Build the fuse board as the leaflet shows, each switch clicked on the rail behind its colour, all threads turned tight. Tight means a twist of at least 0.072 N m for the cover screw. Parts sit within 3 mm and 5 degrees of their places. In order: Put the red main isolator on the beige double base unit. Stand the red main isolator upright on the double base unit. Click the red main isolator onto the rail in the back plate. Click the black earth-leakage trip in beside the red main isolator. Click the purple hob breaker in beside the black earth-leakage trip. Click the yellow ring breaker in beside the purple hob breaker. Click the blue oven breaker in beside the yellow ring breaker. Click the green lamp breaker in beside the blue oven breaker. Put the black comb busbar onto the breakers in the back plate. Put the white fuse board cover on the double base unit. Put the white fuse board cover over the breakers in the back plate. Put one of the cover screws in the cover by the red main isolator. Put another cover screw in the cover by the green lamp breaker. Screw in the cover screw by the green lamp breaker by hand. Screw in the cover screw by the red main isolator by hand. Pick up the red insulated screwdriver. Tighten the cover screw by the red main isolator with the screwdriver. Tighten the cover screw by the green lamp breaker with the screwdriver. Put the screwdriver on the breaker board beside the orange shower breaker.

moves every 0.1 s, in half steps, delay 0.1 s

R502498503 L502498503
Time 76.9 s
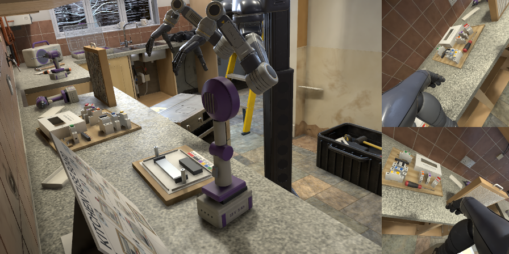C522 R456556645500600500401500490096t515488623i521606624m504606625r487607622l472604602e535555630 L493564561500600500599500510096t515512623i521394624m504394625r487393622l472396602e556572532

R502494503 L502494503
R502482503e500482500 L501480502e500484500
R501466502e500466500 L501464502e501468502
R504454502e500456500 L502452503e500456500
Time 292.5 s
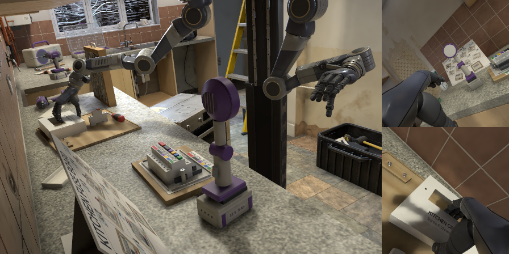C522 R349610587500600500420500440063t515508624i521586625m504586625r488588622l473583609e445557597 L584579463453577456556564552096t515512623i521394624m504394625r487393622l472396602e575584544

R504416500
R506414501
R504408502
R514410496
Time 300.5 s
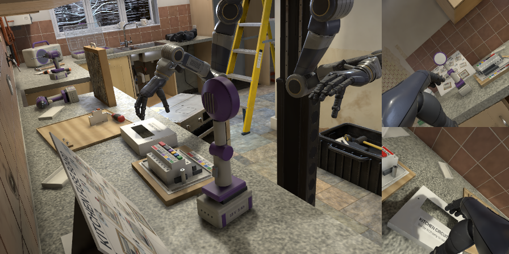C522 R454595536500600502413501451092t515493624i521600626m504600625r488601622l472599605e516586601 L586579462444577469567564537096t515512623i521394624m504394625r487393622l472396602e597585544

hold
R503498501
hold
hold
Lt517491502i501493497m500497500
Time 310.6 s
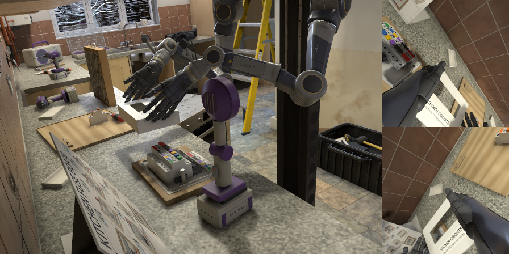C522 R449568531507521402419558506028t555604574i526641600m504653602r482646597l459623584e526588607 L461568507422521559538442572029t555396574i526359600m505344599r482352593l459374579e582571482

R549496406l500494507 L533494448m500510510r502512513l500506507
R549496406 L532496446m500509510r502513513l500506507
R550498408m501494506l500494507 L532494446r502513513
R550498408 L534496445l499505506
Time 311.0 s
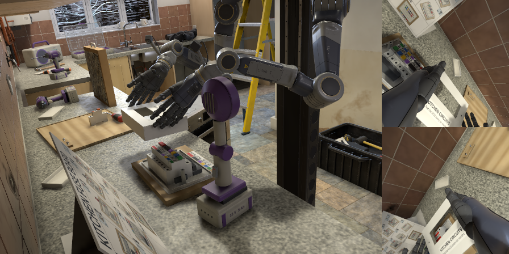C522 R456567515508521402419558505027t555604574i526641600m505652604r482644598l459623585e523587605 L469568490421520558538442572028t555396574i526359600m505346601r483354596l460376582e592573479

R550496408491490494500r501491509 L532496443m499508508r501512512l499505506
R550496408m500495504l501493506 L532496443508506505500l499503504
R550496411m500496504r501492508l501493506 L531496444l500505506
R548496412m500497503r501493507l501494505 L530496443l500504505
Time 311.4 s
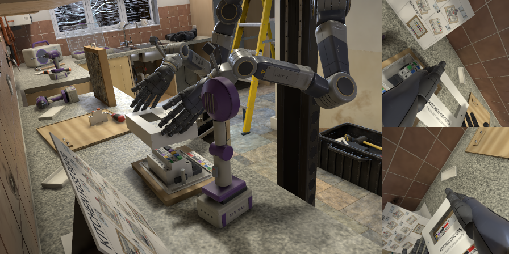C522 R462568500510521403419558504027t555604574i526641600m505651604r483644599l460622587e515586602 L476568474421520558538442572028t555396574i526359600m505348603r483356598l459377585e599573476

R547496415m500497503l500495504 L530496443m499506506
R538496437m500498502l500496504 L520496465m499505505
R524496468r500494506 L506496498508506505500l500505504
Rl500497504 L498496518m499504504r501509509l501505504
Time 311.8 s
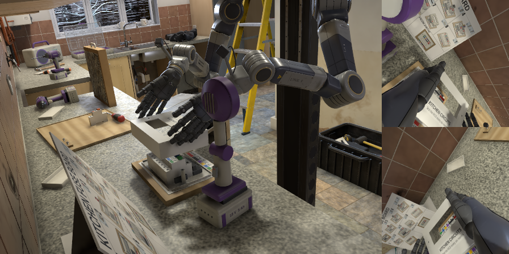C522 R469568483510520403419559504027t555604574i526641600m505651604r483643599l460621587e508583595 L484568457421519558538441571027t555396574i526359600m505349604r482357599l460378587e603572474

Rr500494506 Lm499503503r501509508l501503503
R513494491m500498502r500494506 Lr501508507l500502502
Rm499499502l501496504 L494496520m498502502l500501501
Rr500494506 Lm498502502r501507507
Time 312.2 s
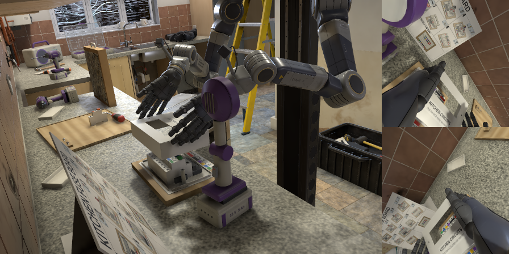C522 R469568483511520403419559503027t555604574i526641600m505652603r482644598l460622586e508583595 L484568457421519558538441571027t555396574i526359600m505349604r483357599l460379587e604572474

R516498485i500500499m500499502 L495500518m498502502r501508508
R519502478m500497503r501494506 L495504515507506503500m499502502r501508508
R522506471495496496500i500500499m500496504 L496508512508506502500m499502502r501508508
R523506469i501504495 L497508509508508502500
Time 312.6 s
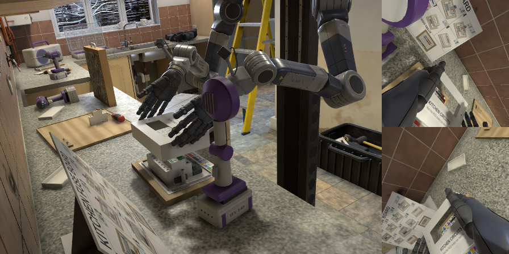C522 R470568482511520403419559503027t555604574i526639602m504653602r482645597l460623585e508583594 L484569456421519559538441571028t555396574i526359600m504347603r482355598l460377585e603572474

R522508471494496494500m500498502 L497510509509508503500m499502503l501503504
R521512474494496494500m500498501 L495514510509508503500
R521518477494496494500i500504495m500498502r500493508 L495522515
R519526481 L494528523509506503500m499504504r501510511
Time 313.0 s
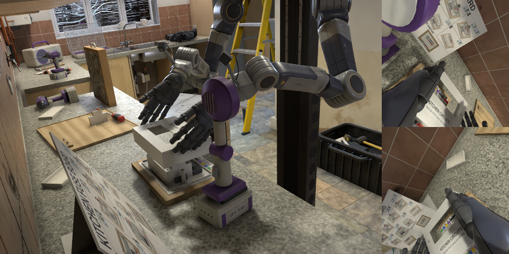C522 R471571478510522403420560505028t555604574i527640601m505654602r483646596l460624584e507583592 L485571453422519559538440570029t555396574i526359600m504346601r482354596l460376583e603572473

R518534484m500497504l500494507 L491534527
R517534486 L491536530l500505506
R517528486l500492508 L491530530m499504505
Rm499495505l500493507 Lr501510511
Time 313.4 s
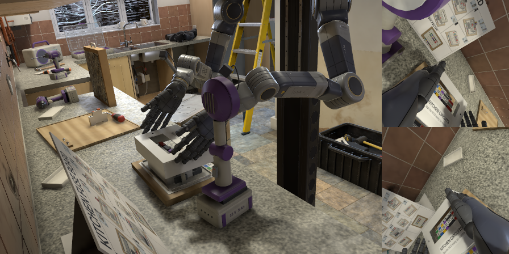C522 R472579477509523403420560507029t555604574i526641600m505655600r482647595l460625583e511584593 L485579453422520560538439570029t555396574i526359600m504346600r483353595l460375583e604574476

Rl500493508 L491502527m499505506l500505506
Rr501491510l501492509
R519496485m500495505l501491509 Lm499506506r501511511l500506506
R517496486490494495500m500495506l501492509 Ll500506507
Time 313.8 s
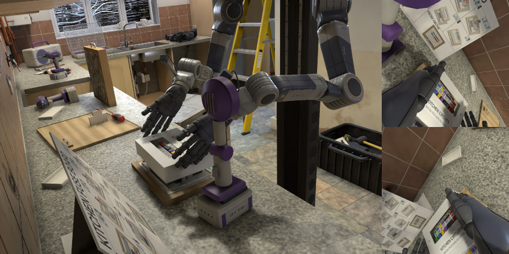C522 R472581477509523403420560507029t555604574i526641600m504654600r482647595l460625583e512585593 L485582453422520559538439570029t555396574i526359600m504345600r483353595l460375583e604574477

R517498486487494494500m500495506l501491509 L489496535507508503500r500511511l500507507
R517502489483492492500 L487496539503506501500r500513513l500508508
R518504491482492490500r500491509 L488498541503506501500m499506507r500514513
R517502489l500490509 L487500542506508501500r501514513l500508509
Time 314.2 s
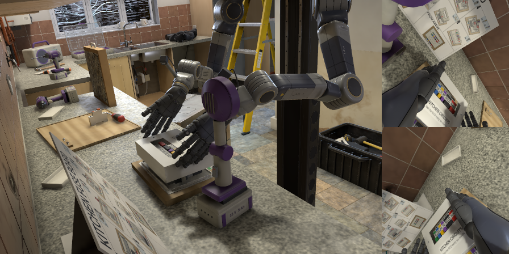C522 R471582477509521403421561506028t555604574i526641600m504654601r482646596l460624584e513585594 L485582453422523558536441572029t555396574i526359600m504346601r482354596l460376583e604574477

R519502485486492493500r500491509 L487502539507508503500r501514513
R520504483486492493500r501489510l500490510 L486504538l500509509
R521504481486494493500r501489511 L488506536509508503500
R523500480486494493500l501490510 L490506533r501514513
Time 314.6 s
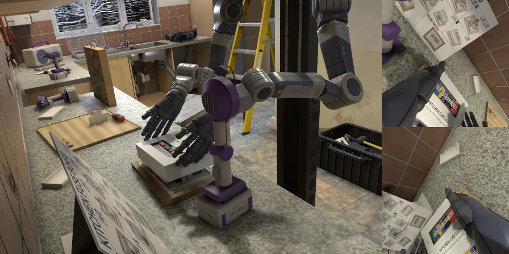C522 R471585478510519402422562504028t555604574i526641600m504654601r482646596l460623584e515586595 L484582454422527557534443574028t555396574i526359600m504347602r483355597l460376584e603574477

R525498477m500494506r501489511 L492506531513508506500
R525496477490492495500l501489511 L491508530517508508500r500514513
R525494477493492497500 L491510530517508508500r500514514
R525496477493492497500r500489511 L492512531518508510500
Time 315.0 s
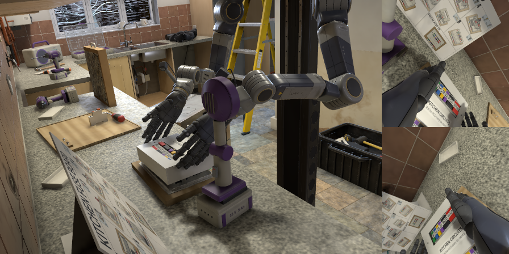C522 R471586478509519402422563504028t555604574i526641600m504654601r482646596l460624584e516586595 L485584454422527557534442574028t555396574i526359600m504347602r483355597l460377584e604575477

R524498478493492497500m499494506r500489511 L492512531518508510500m499505505
R524498478m499494507 L490510533517508508500l500509509
R525500479490492495500r501489511l501489511 L488510534r501514513
R523502480 L488510536514508507500
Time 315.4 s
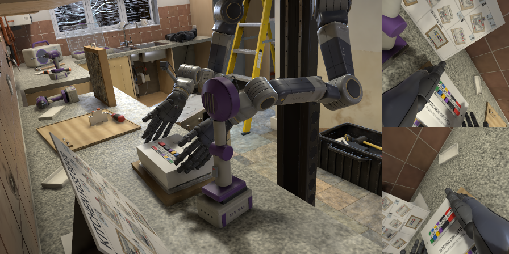C522 R471587477509524403421560507028t555604574i526641600m504653602r482645597l460623585e514586594 L485587453422523558535440572028t555396574i526359600m504347602r482355597l460377585e604576479

R523504480m500495506 L488508536
R523504480 L488508536m499504504
R524506482m500496505l501489510 L488510536
R524504482 L489508535
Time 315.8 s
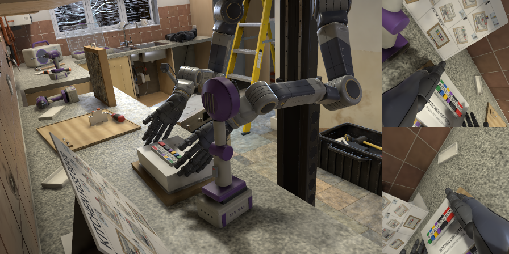C522 R471589477509524403420560508028t555604574i526641600m505653603r483645597l460623585e515586594 L485589453421522558536440572028t555396574i526359600m504347602r482355598l460377585e604576480

R523500480m499496504r500489511 L488504534r501514512
R523496480487494494500m499495505 Lm500504504
Rm499496504
Rl500490509
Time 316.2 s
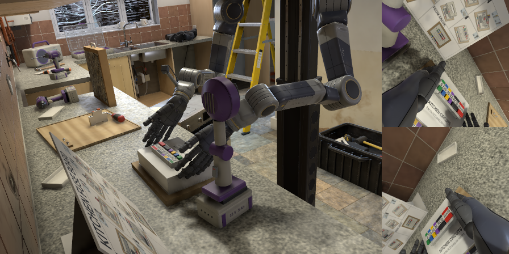C522 R471591477509524403420560508027t555604574i526641600m505652604r483644598l460622586e516586594 L485591453421522558536440572028t555396574i526359600m504348603r483356598l460377585e604576480

R521494481m499497502 L490498533m499504504r500514513
R515494493m499497502 L495498522
R509494506m499497501r500491509 L504498509
R500494519 L511498495513508506500m499503504
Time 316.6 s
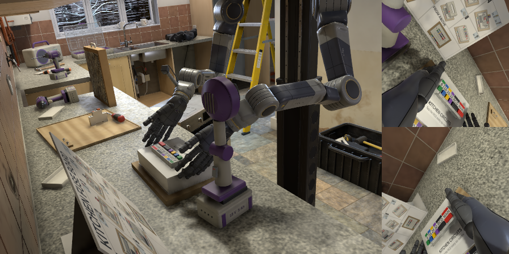C522 R471591478509524403420560508027t555604574i526641600m504651605r482643599l460621586e517586595 L485591453422522558536440571028t555396574i526359600m505348603r483356598l460378586e604576480

R494494528m499499499r500492507 L516496487r500511509
R492490529m500504496r500497503l500494505 L515490493m500497497
R492480524i500499500m501505496r500500499l500501500 L513480499m501496495r499502502l500496496
R490460518r500506494l500508494 L513458506r500503503l500493494
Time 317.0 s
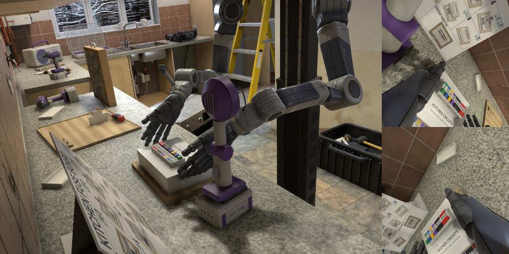C522 R470589483512520403421562503026t555604574i526641600m504650605r483635607l460612595e521587598 L488590449423518562539437567026t555396574i526359600m504351607r483366607l460386593e604576479

R493442512r500507493l500510491 L515440509r500501502l500493493
R497430507i501505494r500507493l500507493e453488494 L519428511m500499499r500495496e514490484
R501424502 L522424512r500491492
R505424497l500499500 L520426513r500492492l500499499
